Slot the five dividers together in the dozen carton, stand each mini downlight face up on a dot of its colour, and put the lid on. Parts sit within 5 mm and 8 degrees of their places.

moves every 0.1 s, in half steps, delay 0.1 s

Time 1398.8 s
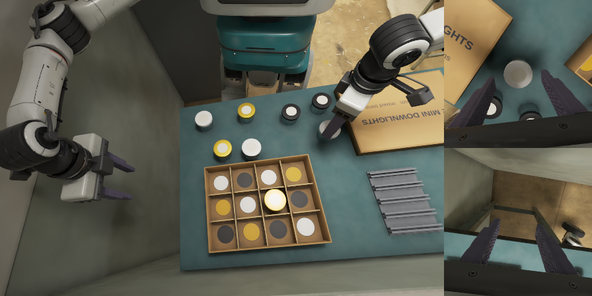C566 R416625279500600500491500600063e398566352 L557634318500600500436500423080e629550331

L532406473
L530412475
L526426480
L520446484
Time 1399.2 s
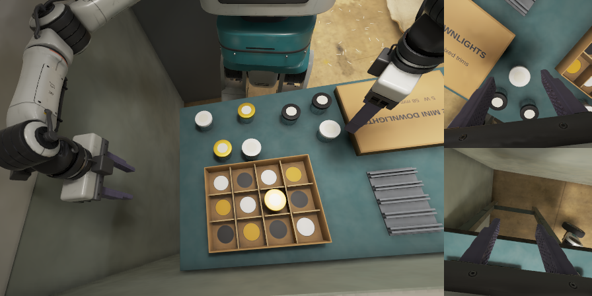C566 R416625279500600500491500600063e398566352 L563615313499600500436499423080e635548339

L512464490e500484508
L506482494e498488504
L502494498
L500500500
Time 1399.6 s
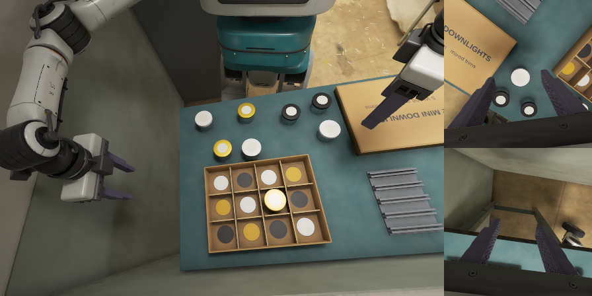C566 R416625279500600500491500600063e398566352 L566606310500600500436500423080e635546341

hold
L498502500
L494516504
L488532510
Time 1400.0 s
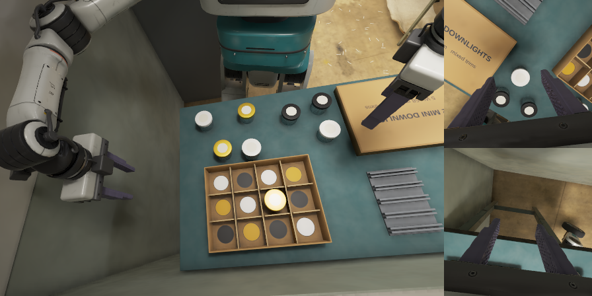C566 R416625279500600500491500600063e398566351 L566606310500600500436500423080e635546340

L478552518
L470570527
L466586529
L464592529e477506464
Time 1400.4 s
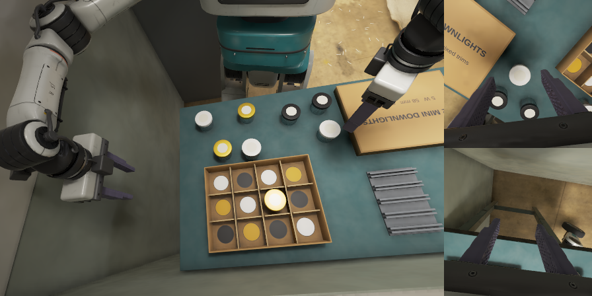C566 R416625279500600500491500600063e398566351 L561619315500600500436500423080e633548337

L470586525e473506464
L478572518e477514468
L488556510e486514478
L494540504
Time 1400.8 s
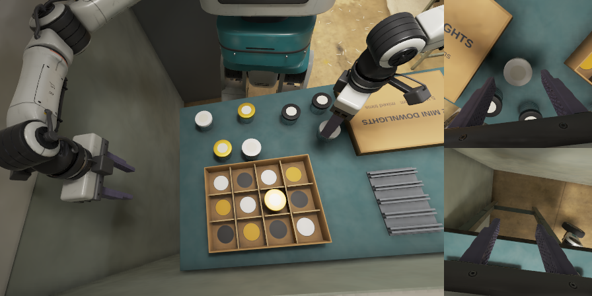C566 R416625279500600500491500600063e398566351 L555637320500600500436500423080e627550329

L498520500
hold
hold
L504484496
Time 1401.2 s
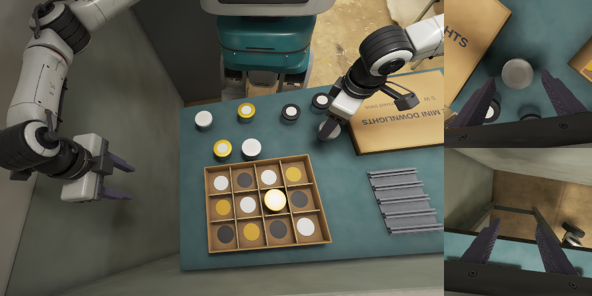C566 R416625279500600500491500600063e398566351 L555641320500600500436500423080e626551327

L510466492
L518446486
L524430480
L530414475
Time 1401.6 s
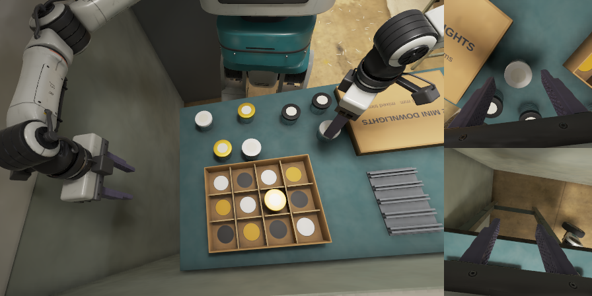C566 R416625279500600500491500600063e398566352 L558632317500600500436500423080e629550331

L532406473
L530412477e512482528
L526426480
L520444484
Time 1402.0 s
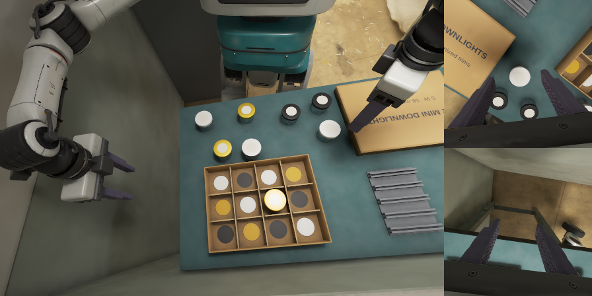C566 R416625279500600500491500600063e398566352 L564613312499600500436499423080e634548339

L512464490
L506482496
hold
hold
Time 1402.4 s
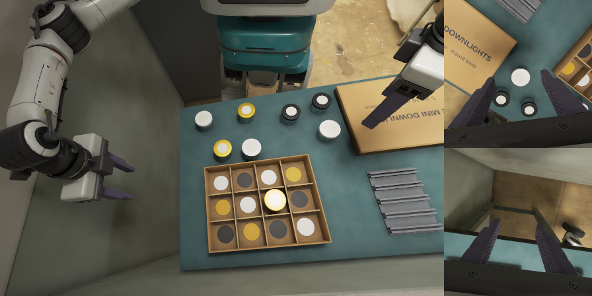C566 R416625279500600500491500600063e398566352 L566606310500600500436500423080e635546340

hold
L494516504
L486534510
L478554518
L470570525
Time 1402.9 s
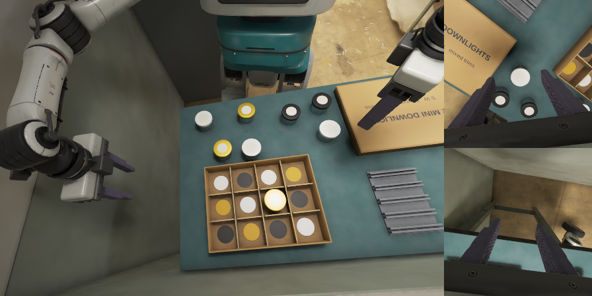C566 R416625279500600500491500600063e398566351 L565609311500600500436500423080e635547339

L464584529e482502472
L464592529e475502464
L472586524e475510464
L480574518e479512470
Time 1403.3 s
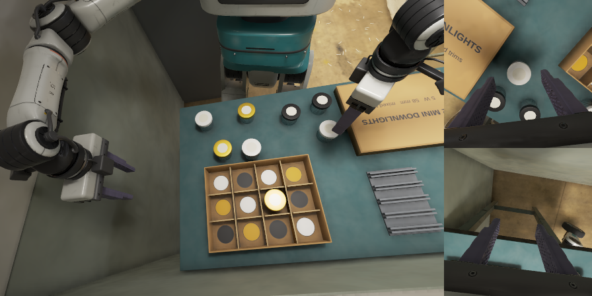C566 R416625279500600500491500600063e398566351 L558627317501600500436500423080e630548333

L488556510e488514480
L494538504
L498520500
hold
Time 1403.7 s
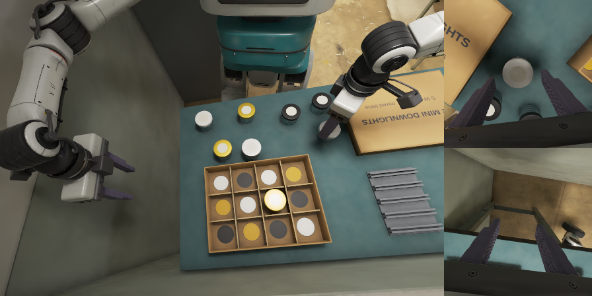C566 R416625279500600500491500600063e398566351 L555640320500600500436500423080e626550327

hold
hold
L504484496
L510466492
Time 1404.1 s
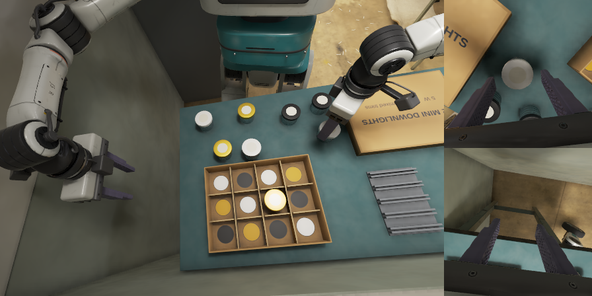C566 R416625279500600500491500600063e398566352 L555640320500600500436500423080e626551327

L518448486
L524430480
L530414475
L532406473
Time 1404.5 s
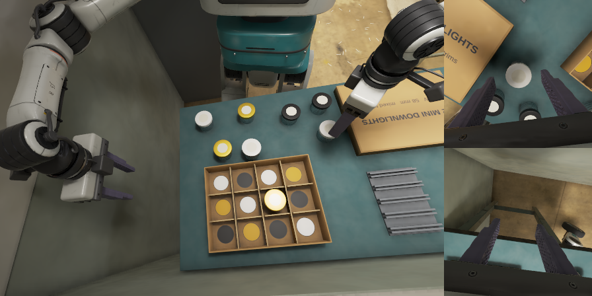C566 R416625279500600500491500600063e398566352 L559627316500600500436500423080e631549333

L530412475e514482528
L526424480
L518444486
L512464490
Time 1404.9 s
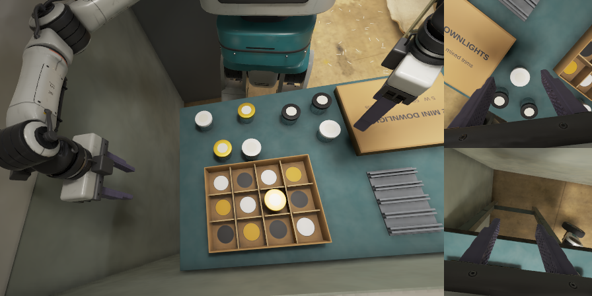C566 R416625279500600500491500600063e398566352 L565609311499600500436499423080e635547340

L506482494
hold
hold
hold
L494516506
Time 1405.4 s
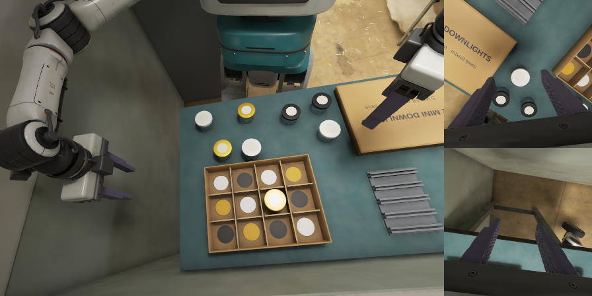C566 R416625279500600500491500600063e398566352 L566606310500600500436500423080e635546340

L486534512
L478554518
L470570525
L466584529e480502472
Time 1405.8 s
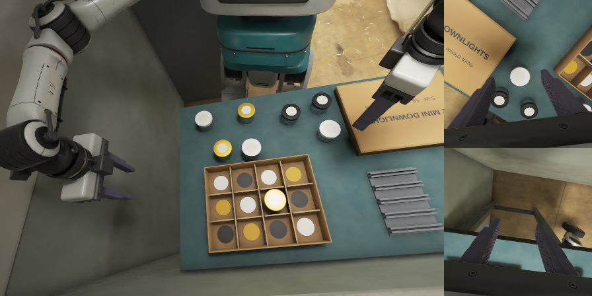C566 R416625279500600500491500600063e398566352 L564613313500600500436500423080e634547338

L466592529e475502466
L470586525
L478574518
L488556510
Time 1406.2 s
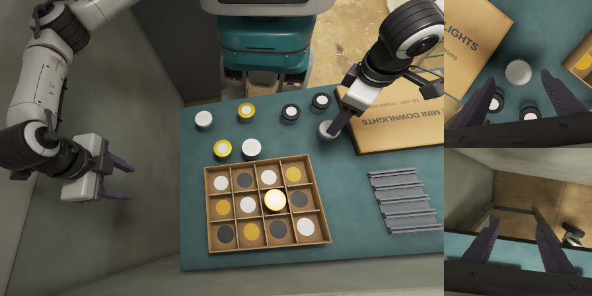C566 R416625279500600500491500600063e398566352 L557632318501600500436501423080e629548331

L496538506
L498520502
hold
hold
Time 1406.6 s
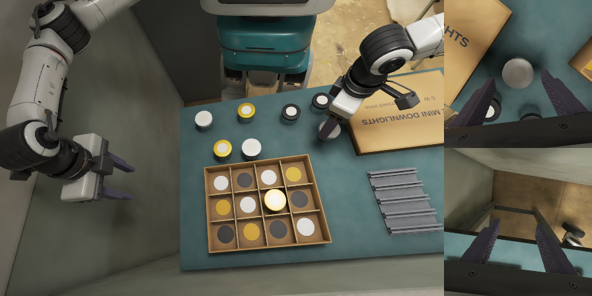C566 R416625279500600500491500600063e398566352 L555641320500600500436500423080e626551327

hold
hold
L506484496
L512466490
L518448486
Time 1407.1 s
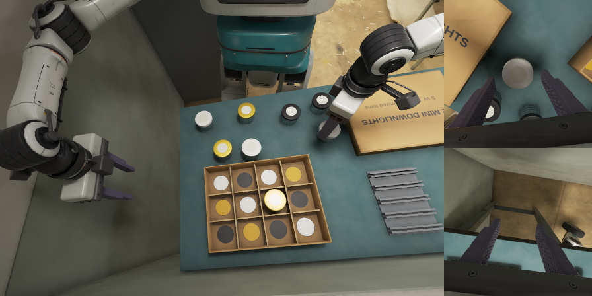C566 R416625279500600500491500600063e398566352 L555639320500600500436500423080e627551328

L522430480e523484534
L528414476e525482538
L532406473e523486536
L530412477e514488528
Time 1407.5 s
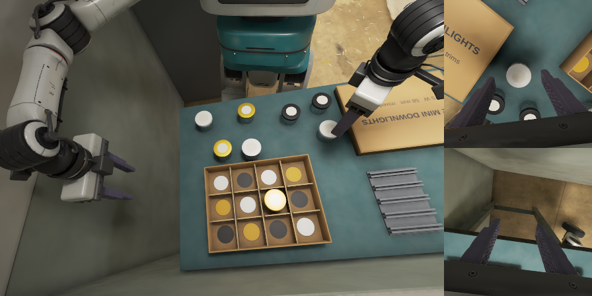C566 R416625279500600500491500600063e398566352 L560625315499600500436500423080e632548335

L526426480e506488518
L520444484
L514464490
L506482494
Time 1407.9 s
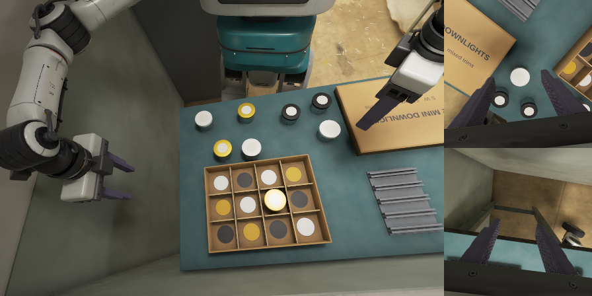C566 R416625279500600500491500600063e398566352 L566608311499600500436500423080e635546340

hold
hold
hold
hold
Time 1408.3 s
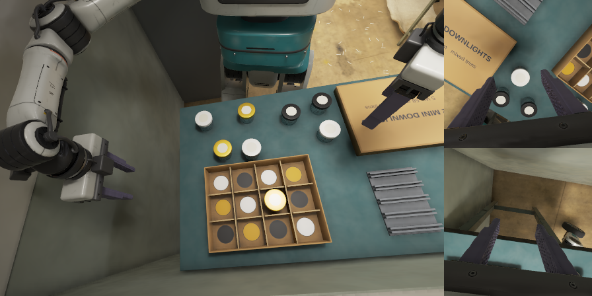C566 R416625279500600500491500600063e398566352 L566606310500600500436500423080e635546341

L494516506
L486534512
L478554518
L470570525
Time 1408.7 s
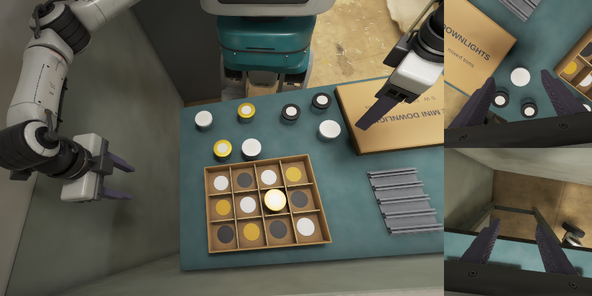C566 R416625279500600500491500600063e398566351 L564611312500600500436500423080e634546340

L466584529e482504472
L466590529e477504466
L470586525e473510462
L478574518e475514466
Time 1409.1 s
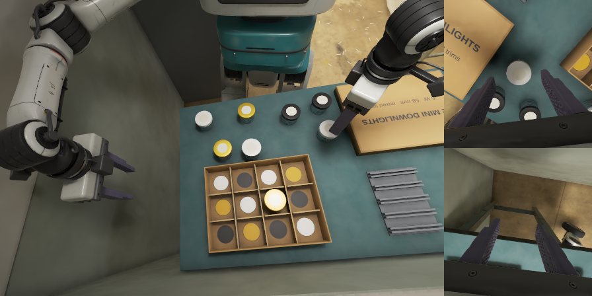C566 R416625279500600500491500600063e398566351 L557629318501600500436500423080e630547333

L488556510e484514478
L494538504
L498520500
L500506500
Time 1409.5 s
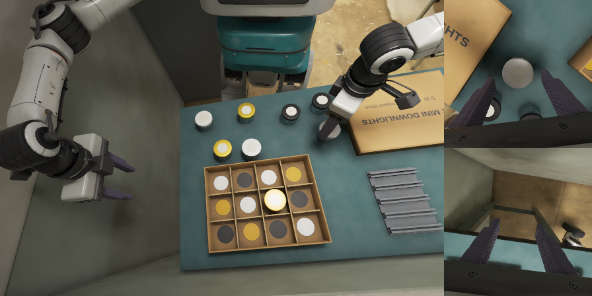C566 R416625279500600500491500600063e398566351 L555641320500600500436500423080e626550327

hold
hold
L506484496
L512466490
